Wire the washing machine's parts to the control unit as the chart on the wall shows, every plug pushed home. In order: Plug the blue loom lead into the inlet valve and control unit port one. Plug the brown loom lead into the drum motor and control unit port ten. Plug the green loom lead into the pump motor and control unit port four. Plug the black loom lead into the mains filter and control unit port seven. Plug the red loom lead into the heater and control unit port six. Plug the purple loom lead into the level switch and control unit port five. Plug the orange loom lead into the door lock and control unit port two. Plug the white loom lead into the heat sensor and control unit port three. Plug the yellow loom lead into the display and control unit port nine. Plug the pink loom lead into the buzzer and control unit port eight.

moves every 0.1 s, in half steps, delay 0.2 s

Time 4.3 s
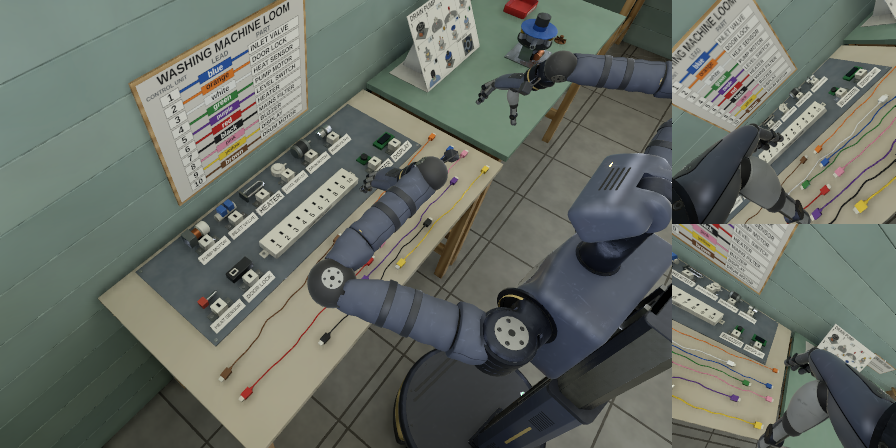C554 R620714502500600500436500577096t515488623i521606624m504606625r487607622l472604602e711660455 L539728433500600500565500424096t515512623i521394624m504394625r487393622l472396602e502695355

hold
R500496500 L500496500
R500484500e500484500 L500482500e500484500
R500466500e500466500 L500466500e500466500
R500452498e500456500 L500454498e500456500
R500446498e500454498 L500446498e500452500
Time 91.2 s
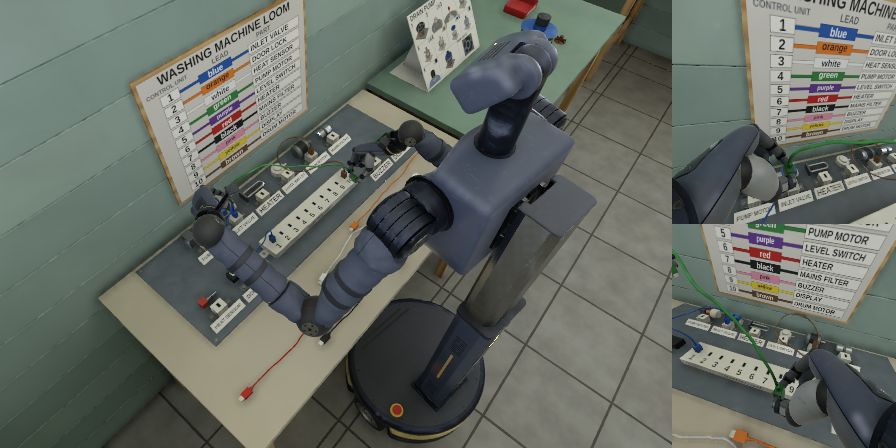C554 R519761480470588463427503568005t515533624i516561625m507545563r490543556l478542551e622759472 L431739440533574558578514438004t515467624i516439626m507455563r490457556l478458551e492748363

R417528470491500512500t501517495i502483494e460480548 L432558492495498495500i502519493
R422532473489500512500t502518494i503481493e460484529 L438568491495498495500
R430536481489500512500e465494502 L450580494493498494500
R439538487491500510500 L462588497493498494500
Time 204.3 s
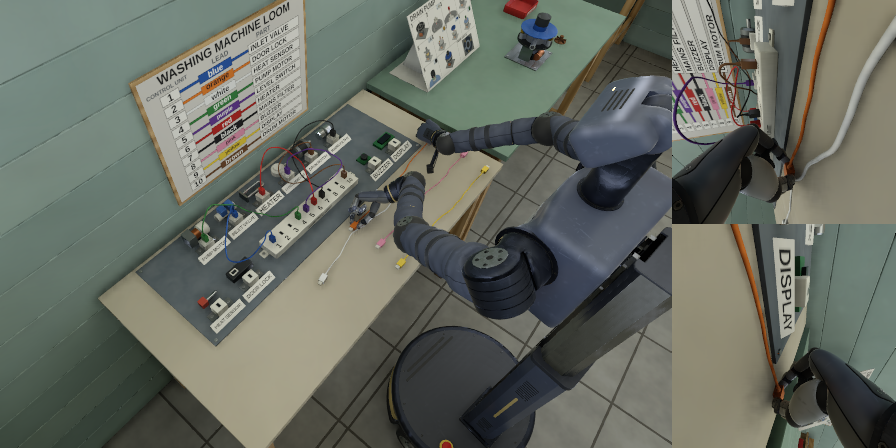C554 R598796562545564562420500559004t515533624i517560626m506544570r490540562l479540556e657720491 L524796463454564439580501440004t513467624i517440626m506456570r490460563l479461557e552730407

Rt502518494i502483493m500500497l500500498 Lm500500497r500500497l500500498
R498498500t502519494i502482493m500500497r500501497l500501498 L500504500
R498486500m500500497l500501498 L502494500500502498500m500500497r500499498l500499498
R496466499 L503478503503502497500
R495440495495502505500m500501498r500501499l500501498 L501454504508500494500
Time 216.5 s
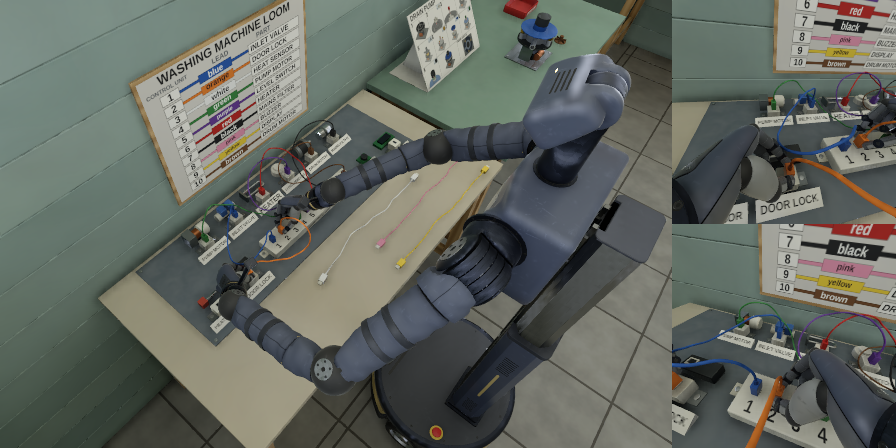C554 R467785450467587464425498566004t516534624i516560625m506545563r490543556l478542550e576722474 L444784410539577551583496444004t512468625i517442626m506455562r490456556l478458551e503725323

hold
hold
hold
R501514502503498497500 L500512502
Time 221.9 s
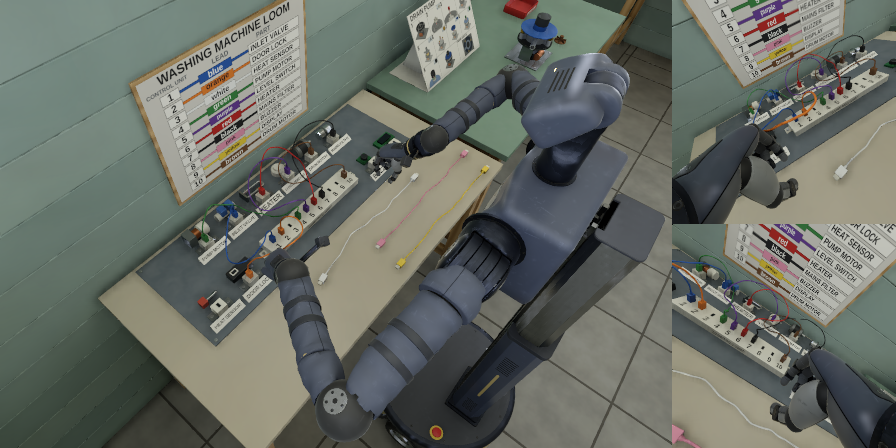C554 R545759482493600495422498562016t515525624i515568625m507543574r490540566l479539560e631701519 L479760399522597513568494427015t515475624i515432626m507457574r490460566l478460559e506698298

R546516546526500479500 L534514531471492526500
R544520541524500479500 L532518528471492526500
R538522540526500479500e496496501 L530520528470492524500
R535524535526500479500e489496502 L529524525470492524500
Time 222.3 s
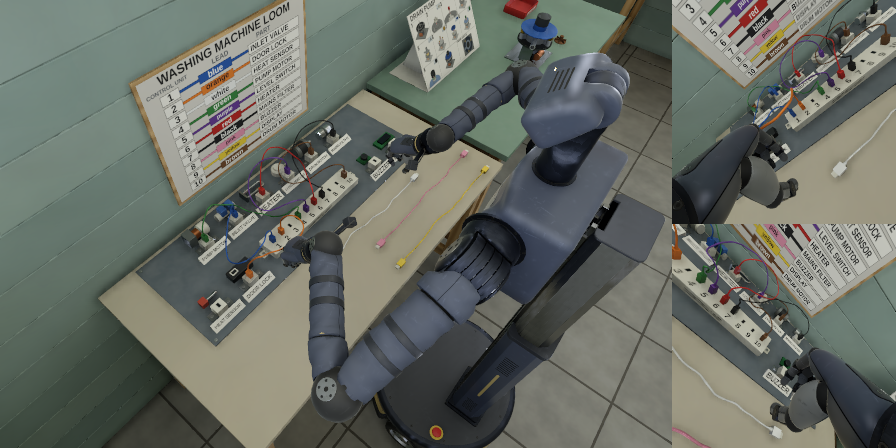C554 R557762493509599514421498562016t515525624i515568625m507543574r490540566l479539560e636699519 L487762405504600494574493433015t515475624i515432626m507457574r490460566l478460559e504715310

R531526532526500479500 L527528523470494524500
R530530528526500479500 L526530521470494524500
R527534525526500479500 L524534520471492526500
R523538522526502479500 L522536520471492526500e510532579
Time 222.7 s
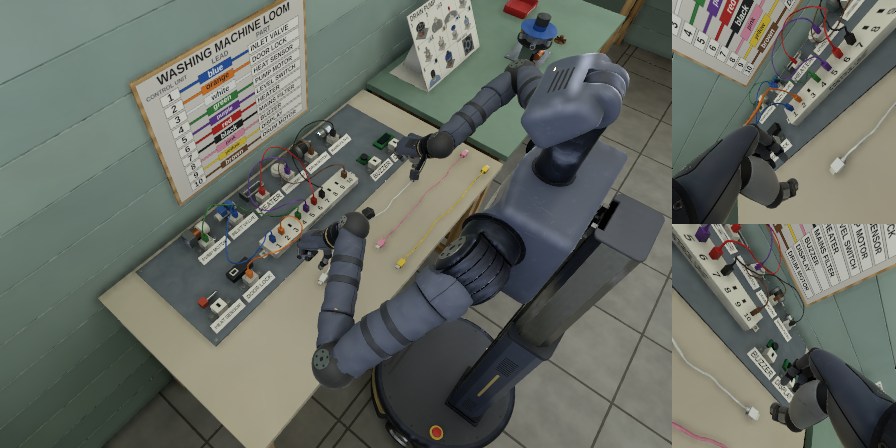C554 R565767502524592532421499562016t515525624i515568625m507543574r490540566l479539560e635699520 L492767410487595473579493439015t515475624i515432626m507457574r490460566l478460559e504730329

R520540519526500479500 L519538517472494524500e515528574
R517542514524500479500 L512540517474494523500e556558557
R514542512523500481500 L511544513474492523500e597582542
R510548509521500482500 L513550505474492521500e595568533
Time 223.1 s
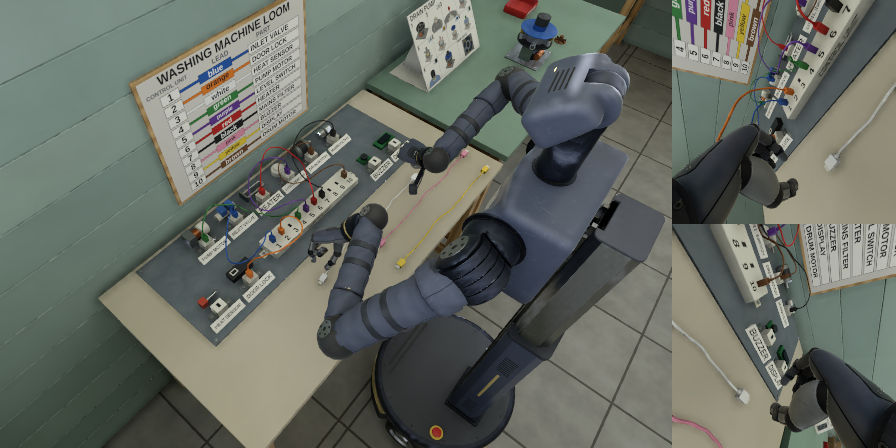C554 R571774508537579548421499562016t515525624i515568625m507543574r490540566l479539560e629703518 L496774413472583452584496445015t515475624i515432626m507457574r490460566l478460559e507737346

R509554506518500486500 L511556505477494517500e573546528
R507550506513500489500 L505552503485498513500e555530517
R503538503508500494500 L501540502492500506500e544522506
R500520500 L502522500497500503500e527512500
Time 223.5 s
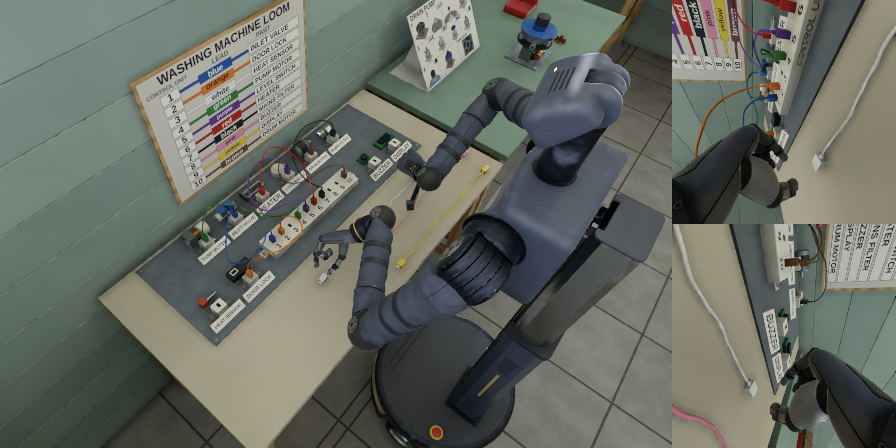C554 R574784511547565560421500562016t515525624i515568625m507543574r490540566l479539560e622711514 L498784415464568436587499451015t515475624i515432626m507457574r490460566l478460559e525751354

R500506500 L502508499
hold
hold
hold
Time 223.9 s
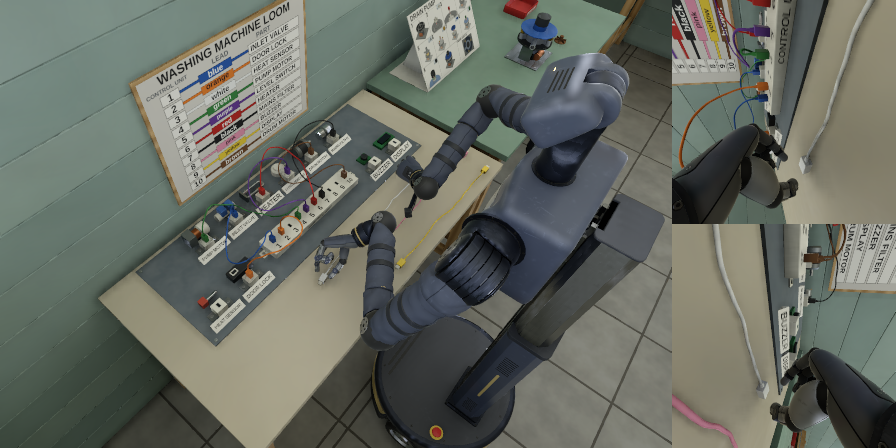C554 R575790511549562562421500562016t515525624i515568625m507543574r490540566l479539560e619714512 L499789415462564433587500451015t515475624i515432626m507457574r490460566l478460559e531754355

R500508498t500502500 L500508500t500498500i500503500
R500514498t501507499i501494499m500500499r500500499l500500499 L500516500t500494499i501507499m500500499r500499499l501500499e516506500
R500520498t501503500i501498500m499500500 L500522500500500498500t500498500i500503500m500499500r500499500l501501500e523510499
R500522500t501508498i501493499m500500498r500500498l500501498 L500524502t500501500i500499500e521510499
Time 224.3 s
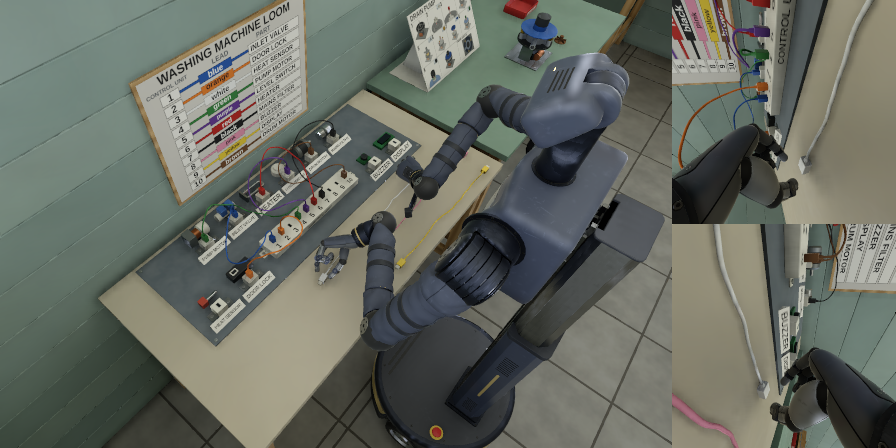C554 R575790511549562562421500562015t515526624i515568625m507543574r490540566l479539560e619714512 L499790415462564433587500451015t515474624i515432626m507457574r490460566l478460559e532754355

R500522500t500497501i500502501m500500501r500500501l500500501 L500522500r500500501l500500501
R500518500t499496501i499502501r500500501l500500501 L500518500
R500514498t499495501 L500514500
R500508500 L500510500
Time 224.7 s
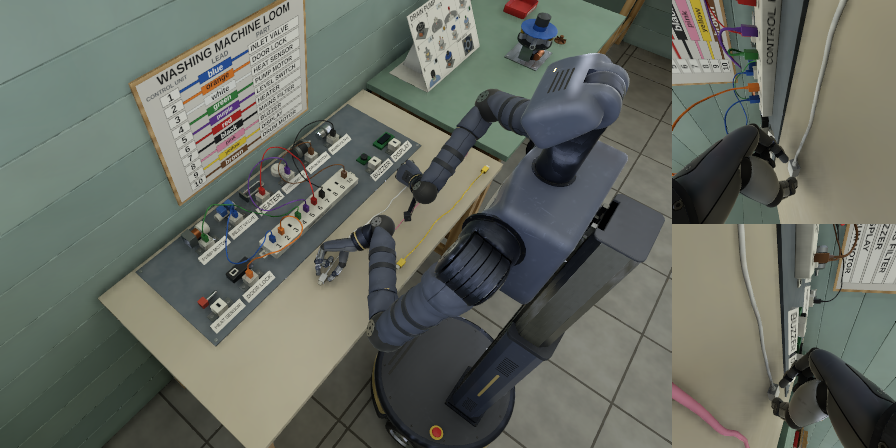C554 R575795511549562562421500562007t516532624i516563625m506543573r490540565l479539559e619717511 L499795415463564433587500451013t515473624i515434625m507456574r490459566l479461559e536756355

R500504500
L500504500i500499500
hold
Rt501500500
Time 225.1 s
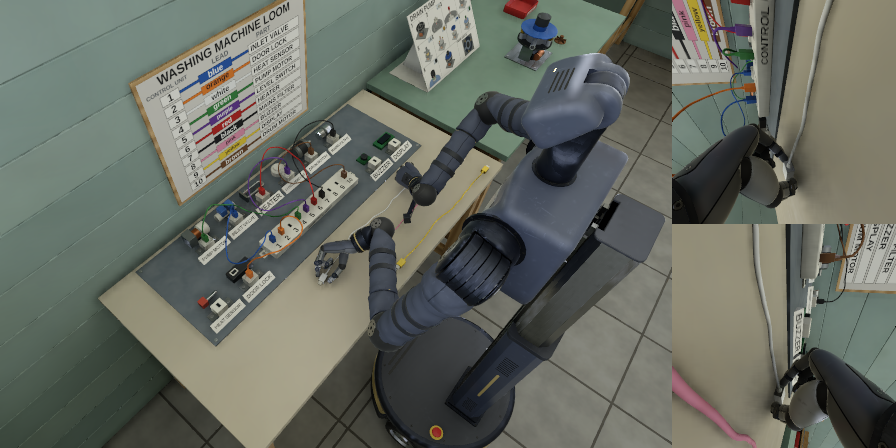C554 R575797511549562562421500562013t514527624i515567626m506543574r490540566l479539560e618718510 L499797415462564433587500451013t515473624i515434625m507456574r490460566l479461560e536756356

Rt501505500i501495500 Lt501496500i500503500
Rt501506500i501494500 Li501504500
Ri501493500 Lt501495500i501505500
Rt501505500i501492499 Lt501496500i501506500
Rt500505500i501491499 Lt501496500i501506500
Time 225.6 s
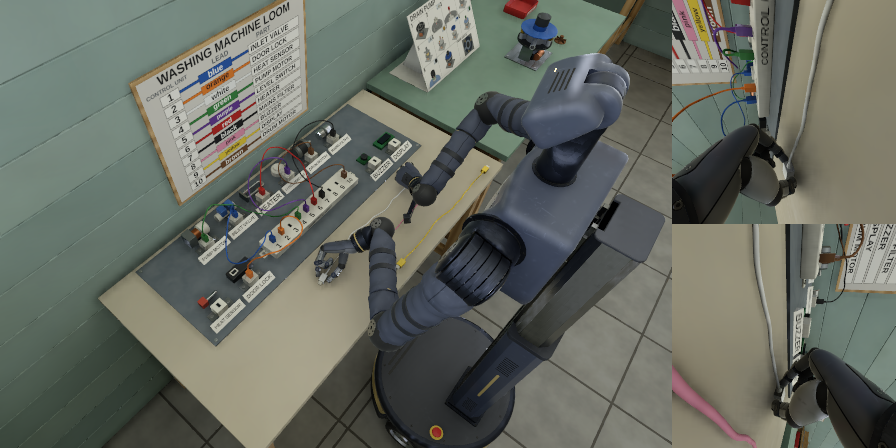C554 R575797511548562562421500562008t515531625i515564626m506543574r490540566l479539560e618718510 L498797416462565434587500451010t514471624i515435626m507456574r490460566l479461560e536756356

Rt501504499i501493498 Lt501496500i501507499
Rt501511496i502487495m500500498r500500498l500500498 Lt500496500i501509499
Rt502517493i503480492m500500497r500500497l501500497 Lt500497499i501507498
Rt502519493i503480492m500500497r500500497 Lt501490497i502514496m500500498r500500498l500500498
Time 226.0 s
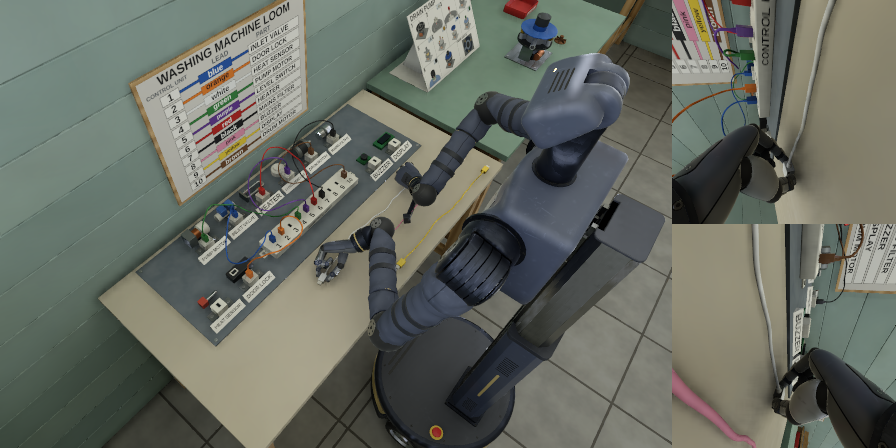C554 R575797511548562562421500562005t515532625i515562626m506543574r490540566l479539560e618718510 L498797416462565434587501451006t515468625i515437626m507456574r490460566l479461560e536756356

Rm500500497r500500497l501501497 Lt502484494i503520492m500500497r500500497
Rm500500497r500500497 Lt502482494i504521492m500500497r500500497l501500497
Rm500500497r500500497l500500498 Lt502482494i504522492m500500497r500500497
Rm500500497r500500497l500500498 Lm500500497r500500497l501499498
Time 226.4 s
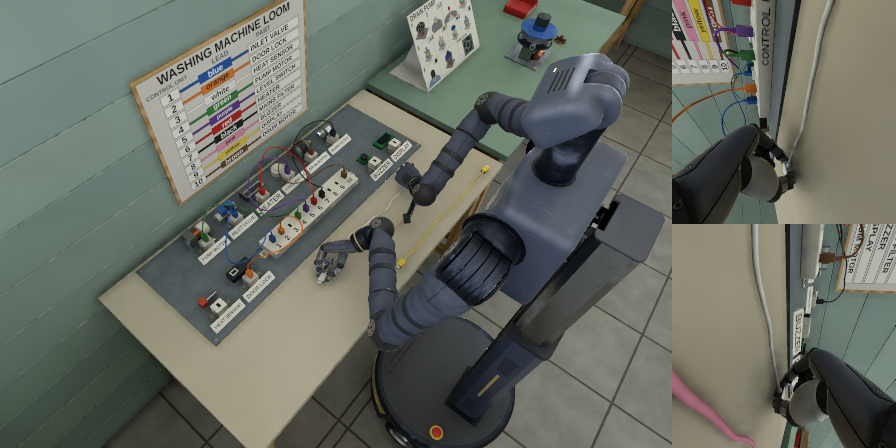C554 R575797511548562562421500562004t515534624i515561626m507544571r490540562l479540556e618718510 L498797416462565434587501451004t515466624i515439626m507456572r490460564l479461558e536756356

Lm500500497r500500497l500500498
Rm500500497r500501497l500501498 Lm500500497r500500497l500500498
R500500498 L503502497
R499488498498502501500m500500497l500501498 L504492499501500496500m500500497r500499497l500499498
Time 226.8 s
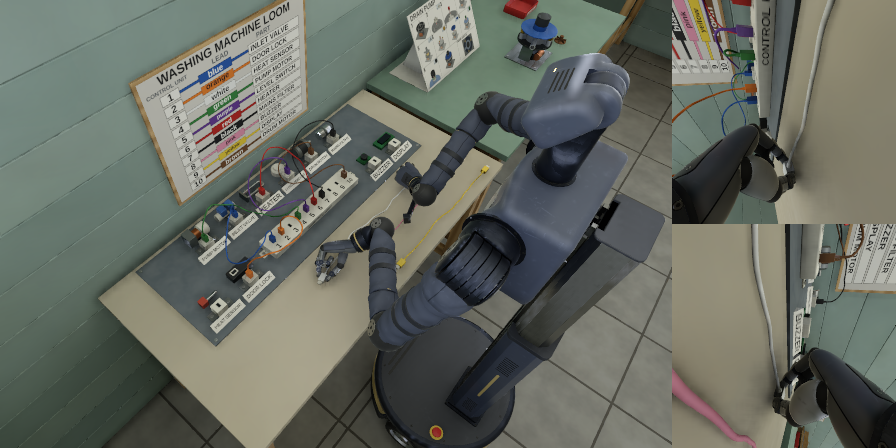C554 R575797511548562562421500562004t515534624i515561626m507544567r490540559l479540553e618718510 L498797416462564434587501451004t515466624i515439626m507456568r490460561l479460555e536756356

R497472497497502505500 L504476501505502495500
R495456495493504511500t502513496i503486495m500501498r500501499l500501499e513474515 L503458503513506491500t502485495i503518494m500500497l500499498
R496446493488508516500t501508498i501491498m500501498e518468519 L507448506516510483500t501490497i501512496m500500497r499499498
R493446494485510519500r500501499e526470519 L507448506521514480500t502492498i501510497m500499498l500499499
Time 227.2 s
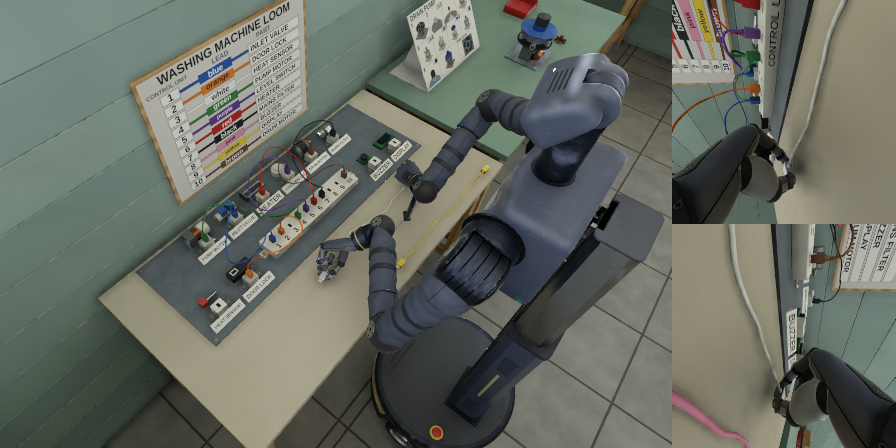C554 R574793510547564560422499563004t515533624i515561626m507544564r490541557l478541551e619717511 L499793416463567436586500450004t515467624i516439626m507456565r490459558l479459552e536756355

R495452495484512523500i501490497r499502499e533476516 L505452503526516479500t502491497i501511496r500499499
R497454497484512525500e536476515 L502454500526516477500t502488497i502513496r500498499
R499454498484512523500e537474515 L502456500526516477500t502486495i502515495
R499454498484512523500 L500456500526516477500t502484495i502516495
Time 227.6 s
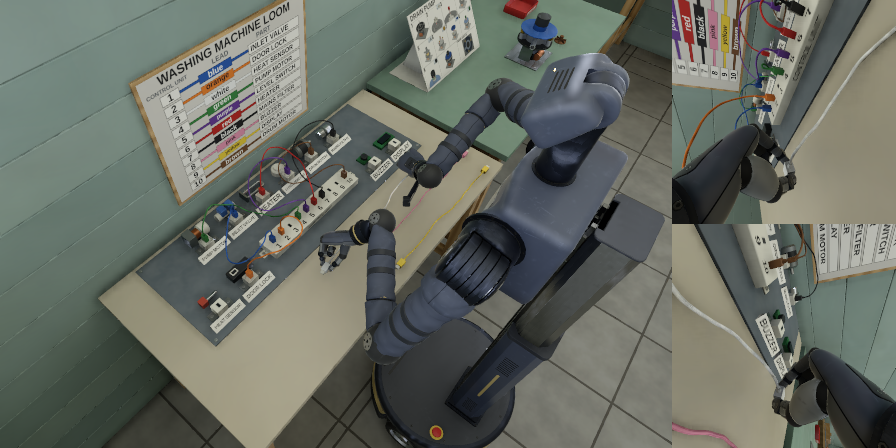C554 R573782509540577549428494569005t515532624i515561626m507545562r490543556l478542551e625710515 L501783418468582453580497440005t515468624i516440626m507455563r490458556l478458551e533755348

R498456500482512524500 L499456498524516477500t501486495i502514495
R500456500482512524500 L495458497524516477500t501491498i502510497
R500456500484512523500 L492458498526516477500
R499458498484512523500 L490458498526514477500i501510497
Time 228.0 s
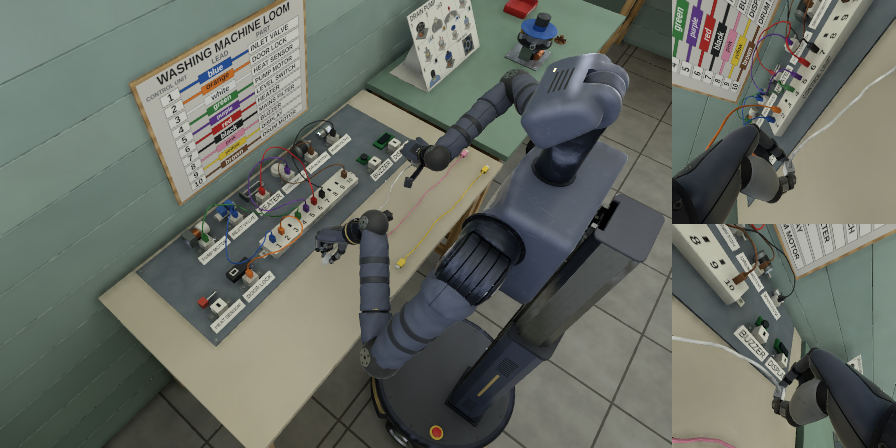C554 R572773508529589535436491576005t515532624i515561626m507545562r490543556l478542551e634705518 L501774418479594473571496430005t515467624i516440626m507455563r490457556l478458551e531753339

R495460497482512524500 L486460499526514477500t501490497
R493464494482512524500 L479464501526516477500
R490470489484512523500e522486501 L474470504526516477500
R486478482484512523500e512490501 L469478507526516477500t501489497
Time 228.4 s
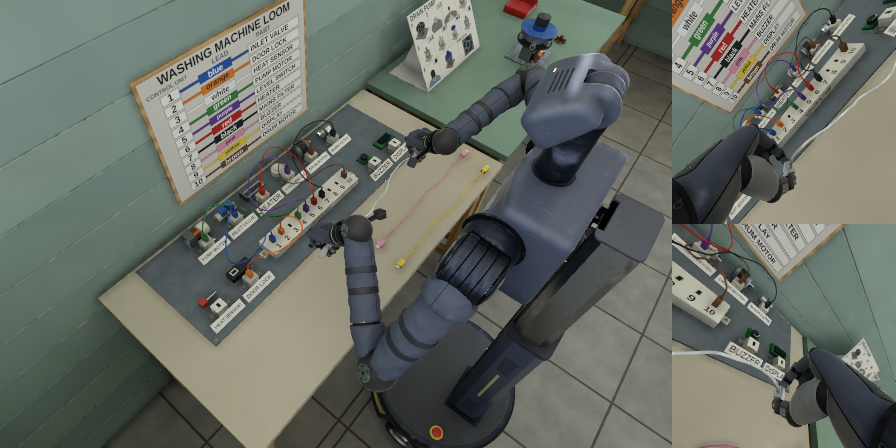C554 R571764507514597520445491583005t515532624i515561626m507545562r490543556l478542551e643701519 L499765419494600494562499422005t515468624i515440626m507455563r490457556l478458551e528750331

R481486477484512523500 L467486510526516477500t501490497
R477494476484512523500 L464494514526516477500t501489497i502513496
R477498476485510521500 L465498516524514479500t501491498i502511497
R482500479488506516500 L474498512518510486500t501489497i502513496
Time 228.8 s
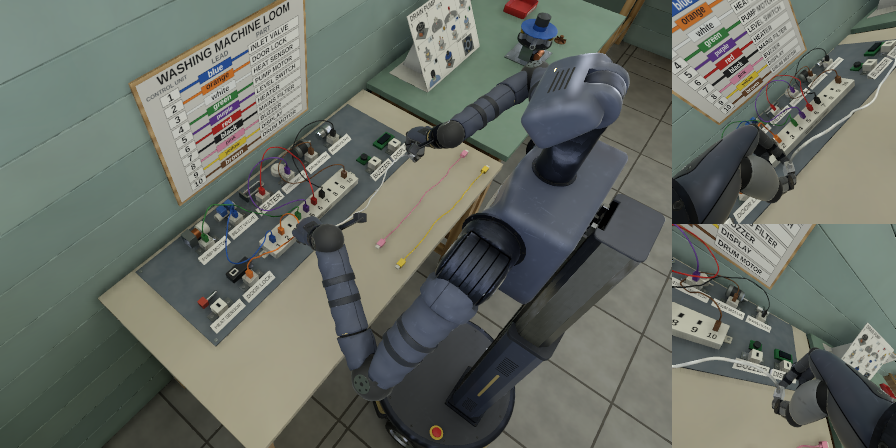C554 R567760502498600508454492588005t515532624i515561626m507545562r490543556l478542551e647699519 L493761422511599513552505415005t515468624i515440626m507455563r490457556l478458551e525746325

R491500487493504511500 L484500508513506491500t501486496i502515495
R496500493497504505500 L493500504t501488497i502513496
Lt501490498i502511497
L500500500t501490497
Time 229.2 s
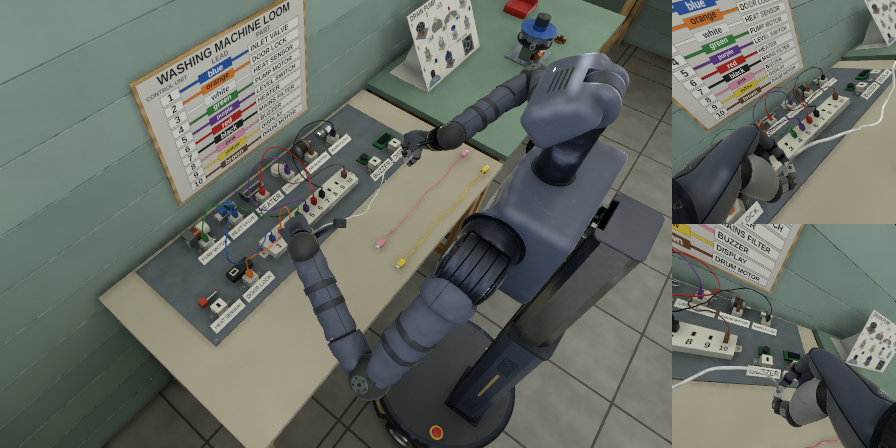C554 R563760498488599501459494591005t515532624i515561626m507545562r490543556l478542551e646701518 L488760424522595523547510412005t515468625i515440626m507455563r490457556l478458551e523744325

hold
Lt501489497
hold
hold
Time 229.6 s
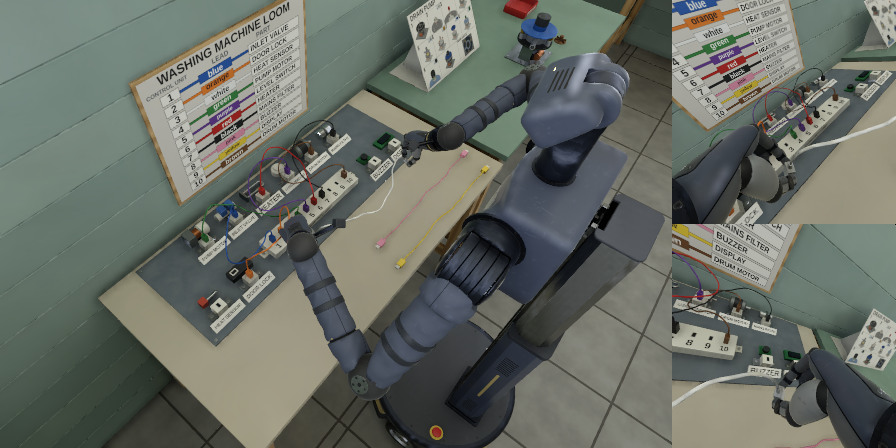C554 R563760498488599500460495591005t515532624i515561626m507545562r490543556l478542551e646701518 L488760425522595523547511412006t515468625i516440626m507455563r490457556l478458551e523744325

hold
Rt502510497i501491497
hold
hold
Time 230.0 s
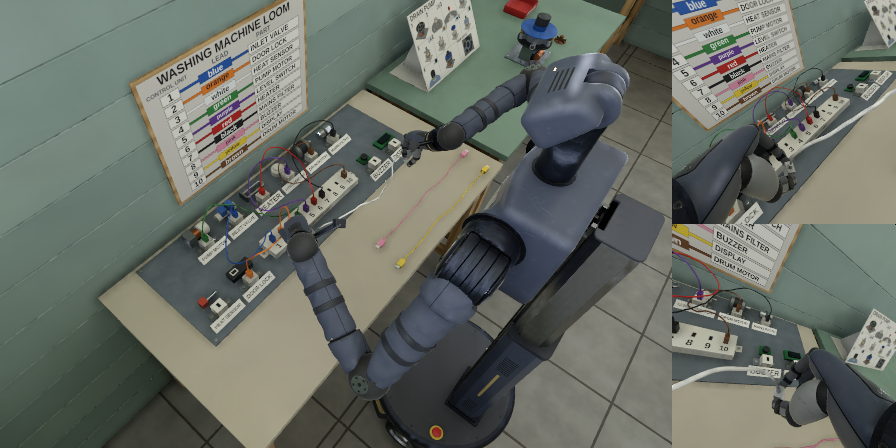C554 R563760498488599501460495591005t515532624i515561626m507545562r490543556l478542551e646701518 L488760424522595523547511412006t515468625i516440626m507455563r490457556l478458551e523744325

hold
hold
hold
hold
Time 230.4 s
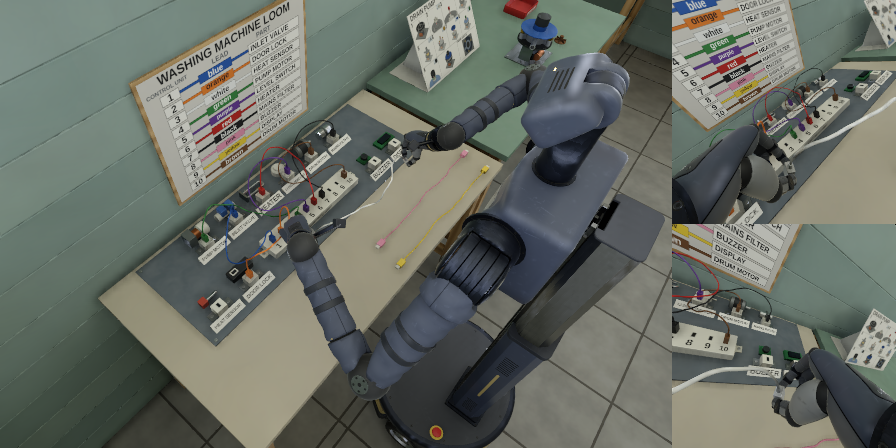C554 R563760498488599501460495591005t515533624i515561626m507545562r490543556l478542551e646701518 L488760424522595523547511412006t515468625i516440626m507455563r490457556l478458551e523744325

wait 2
B504500507
B510500519
L496502499 B517500532
B523501542
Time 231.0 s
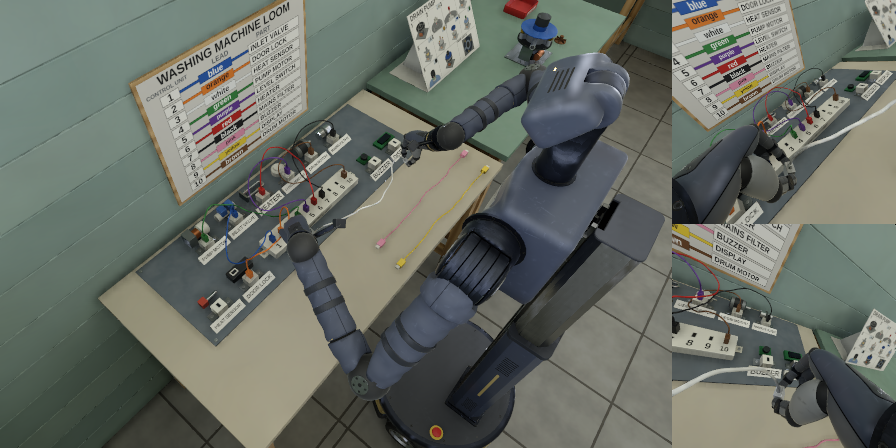C554 R562759498488599500459494591005t515533624i515561626m507545562r490543556l478542551e644701519 L487760423521595524548511413006t515468625i516440626m507455563r490457556l478458551e523744325

R494502501500498500500 B529501551
B533501557
R498500500 L499500498 B535501564
B536502568
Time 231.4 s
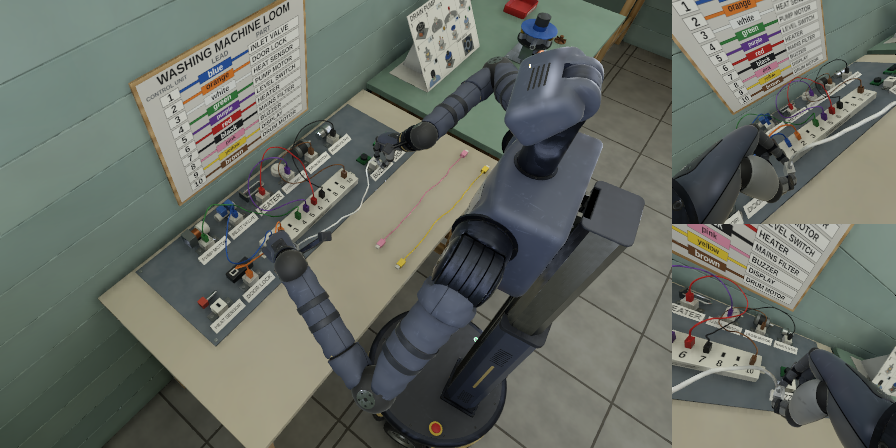C554 R538760494487599499446494584005t515533624i515561626m507545562r490543556l478542551e617701528 L475760411518595526560511421006t515468625i516440626m507455563r490457556l478458551e525744318

B535502567
B532501562
B528501554
B523501545
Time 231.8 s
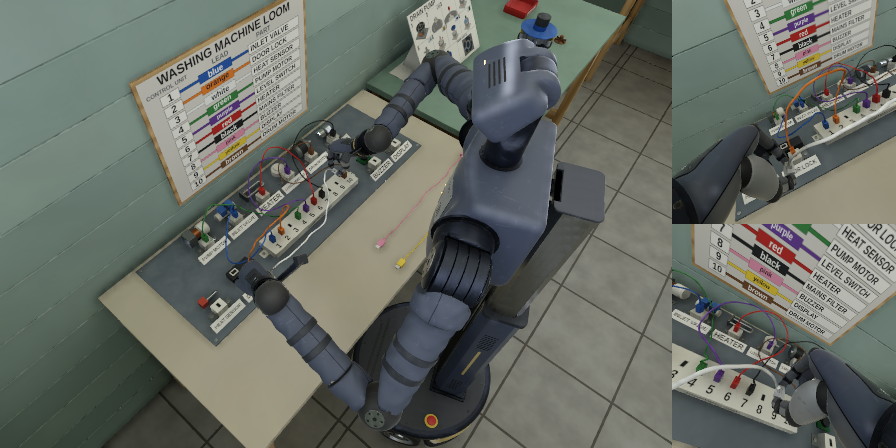C554 R503760485488599496429495570005t515533624i515561626m507545562r490543556l478542551e574701534 L459760389512595530575511435006t515468625i516440626m507455563r490457556l478458551e527744309

B517500533
R506498501 L503498503 B510500519
hold
R505498503 L503498503
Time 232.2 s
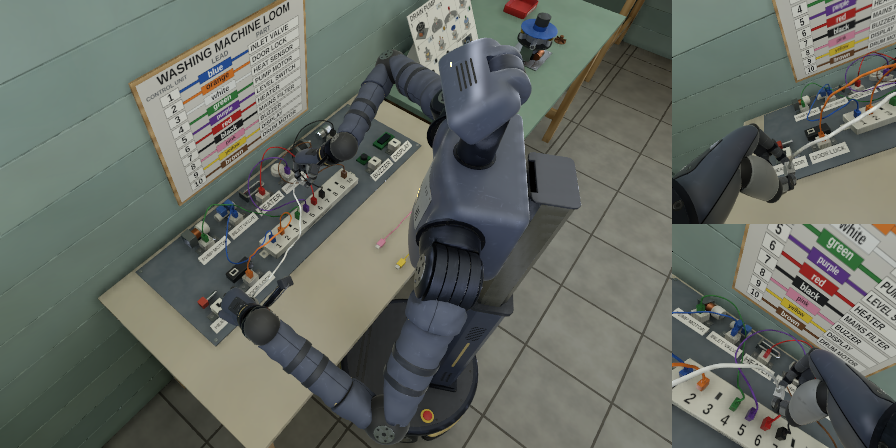C554 R481760474489599494420495560005t515533624i515561626m507545562r490543556l478542551e545701533 L451761373508595531584511446006t515468625i516440626m507455563r490457556l478458551e530744304

hold
hold
hold
hold
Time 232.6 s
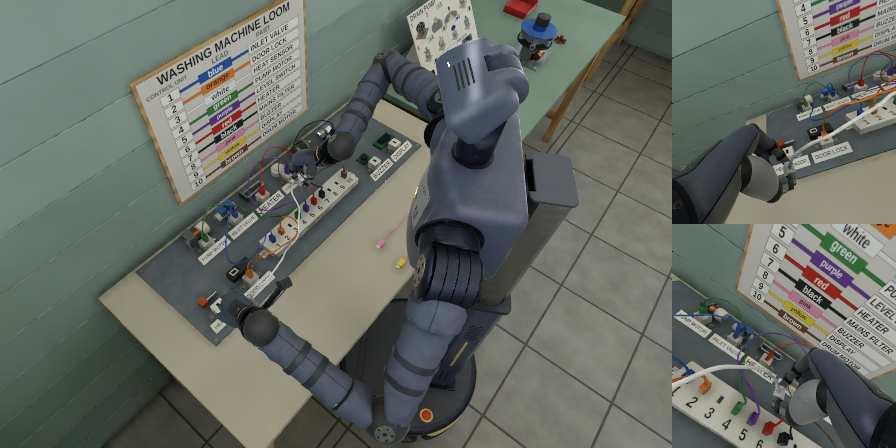C554 R481759474489599494420494559005t515533624i515561626m507545562r490543556l478542551e543701533 L451760373508595531584511447006t515468625i516440626m507455563r490457556l478458551e530744304

hold
L502498500
hold
hold
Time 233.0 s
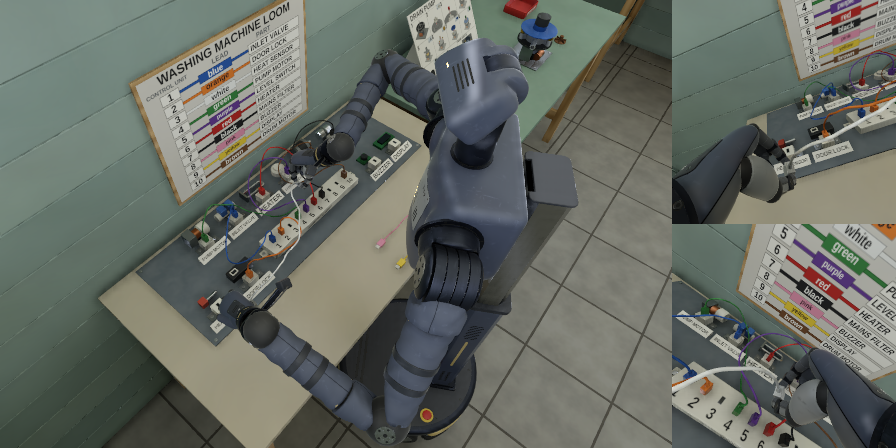C554 R480760474489599494419494559005t515533624i515561626m507545562r490543556l478542551e543701533 L451760373508595531584511447006t515468625i516440626m507455563r490457556l478458551e530744304

Rt500509497
hold
hold
hold
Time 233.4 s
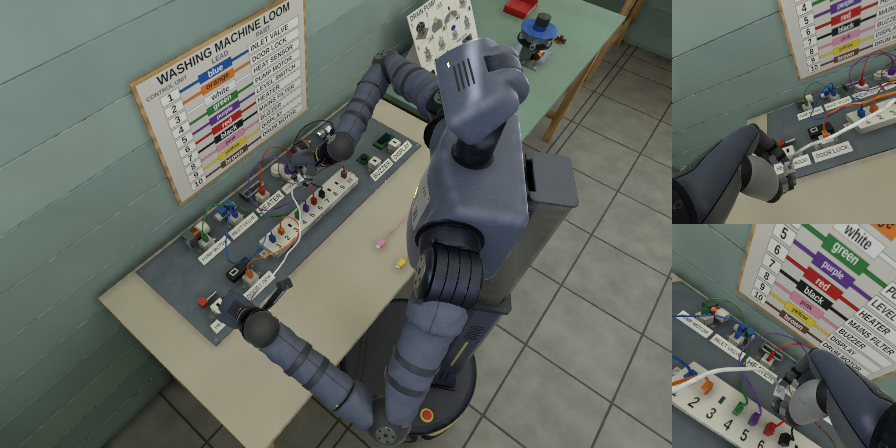C554 R480760473489599494419494559005t515533624i515561626m507545562r490543556l478542551e543701533 L451760372508595531584511447006t515468625i516440626m507455563r490457556l478458551e531744304

R503500488498502501500 L483500502503502497500
R504504476493502502500 L464504506506504491500
R504512460488504505500 L436510511512506484500
R503520451486506507500 L416518517518508478500
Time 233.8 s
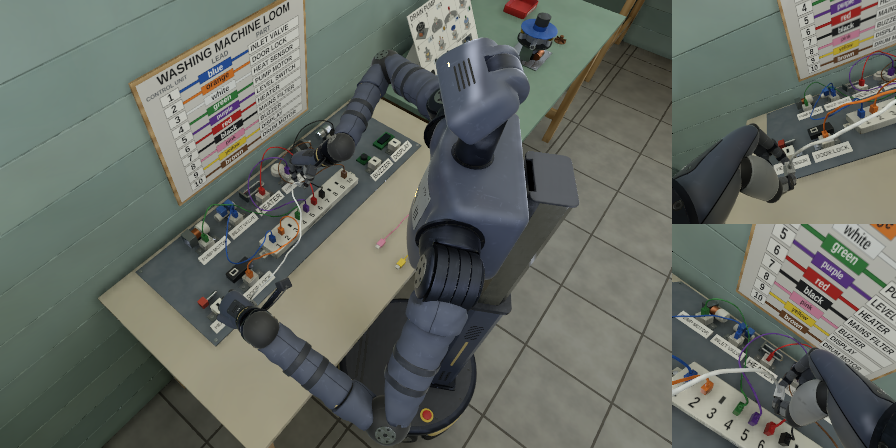C554 R481759473488599494420494559005t515533624i515561626m507545562r490543556l478542551e542701532 L450760373509594532584510447006t515468625i516440626m507455563r490457556l478458551e529744304

R496532456484506508500 L410530522521510474500t501488497i502513496
R490542467481508510500 L416542525521510474500t501486496i502515495
R482552481482508508500e502526490 L429552530520508478500t502483495i503517494
R477556494484506506500e504520493 L443558533517508481500t502481494i503520493
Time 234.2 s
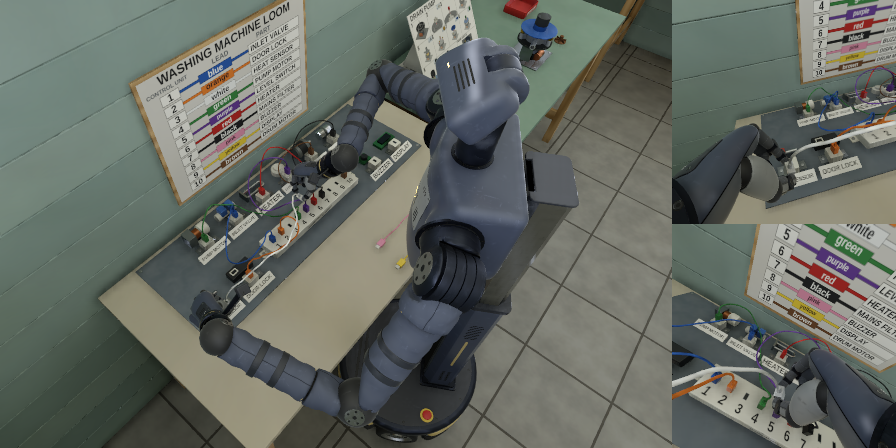C554 R480764463483597484422497563005t515533624i515561626m507545562r490543556l478542551e540708529 L434764376525587542582504442006t515468625i516440626m507455563r490457556l478458551e513742314

R477550503488504505500t502511497i502489497e505516495 L460554527512506486500t502479493i503522491
R483538504t502513496i502487496 L475540519506502493500
R491518502498500501500i502488497 L490524508t503479493
R498504500t501509498i501491498 L498508501500498500500i504521492
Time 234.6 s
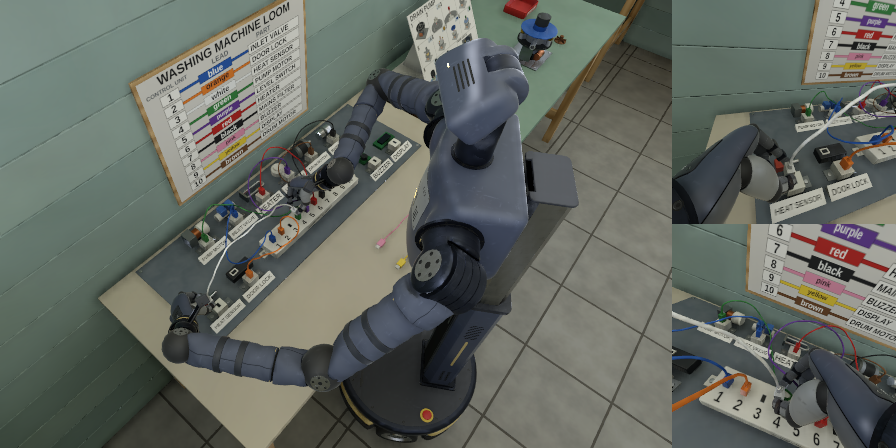C554 R476775460477594474425500567005t515533624i515561626m507545562r490543556l478542551e540713527 L422775384541576550578500437005t514468625i515441626m507455563r490457556l478458551e497736329

Lt503483495i503516494
Lt502489497i502511496
Ri502490497
hold
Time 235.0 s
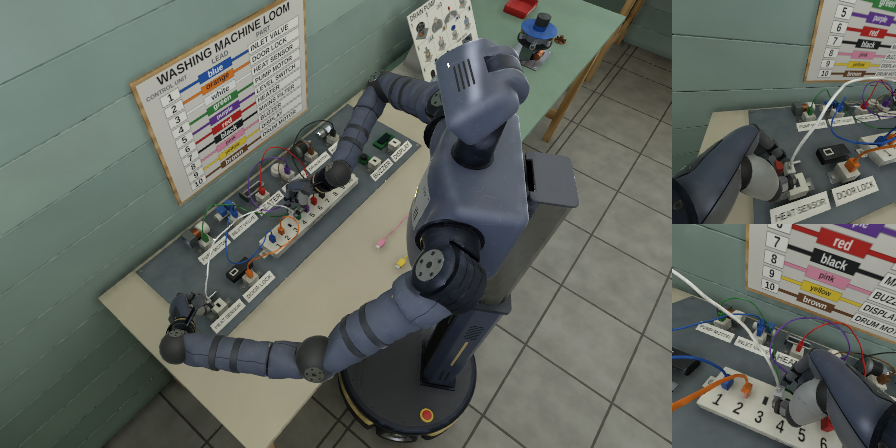C554 R474778461477593473425501567005t515533624i515561626m507545562r490543556l478542551e540714526 L420778385542575551578499437005t515468625i517441626m507455563r490457556l478458551e495735332

hold
hold
hold
hold
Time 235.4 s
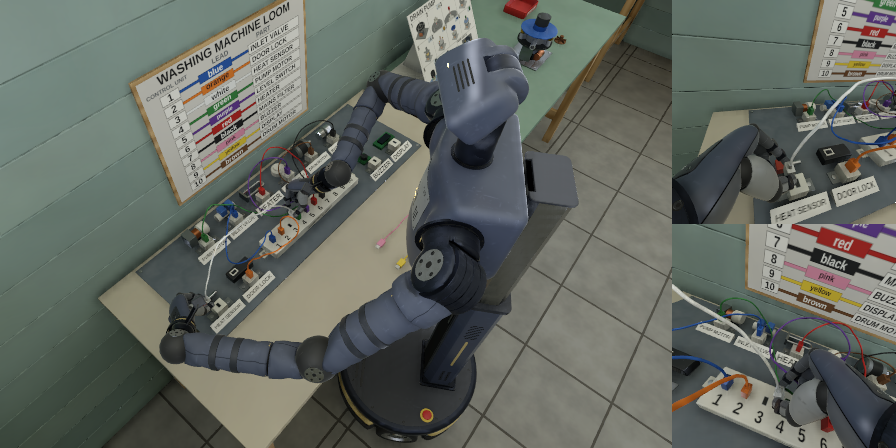C554 R474778461477593473425501567005t515533624i516561626m507545562r490543556l478542551e541714526 L420778385542575551578499438005t515468625i516440626m507455563r490457556l478458551e495735332

hold
hold
R497502495 L505502503
R493504488500502502500 L511504507498500500500
